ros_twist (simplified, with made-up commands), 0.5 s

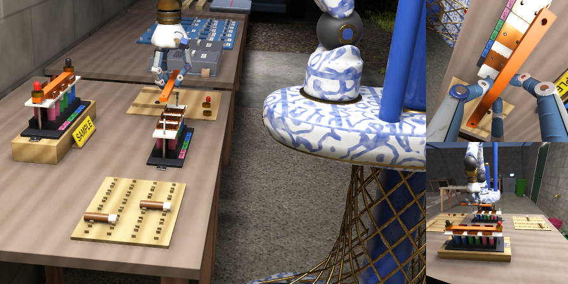R 470 47 149, -5 -2 -100, 100 0 -5, 32, tips 0 -14 149, 24 15 148, -25 15 147. Base. Camera 265 1389 557, 6 -92 -39, -99 -9 5

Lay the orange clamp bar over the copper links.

twist: {linear: {x: -0.021, y: 0.119, z: -0.026}, angular: {x: 0.01, y: 0.02, z: 0.00}}
gripper: {position: 0.017}
thumb: {thumb_x: 0.000, thumb_y: 0.000, thumb_z: 0.000}
index: {index_x: 0.000, index_y: 0.000, index_z: 0.000}
middle: {middle_x: 0.000, middle_y: 0.000, middle_z: 0.000}
cmd_vel: {linear: {x: 0.000, y: 0.000}, angular: {z: 0.000}}
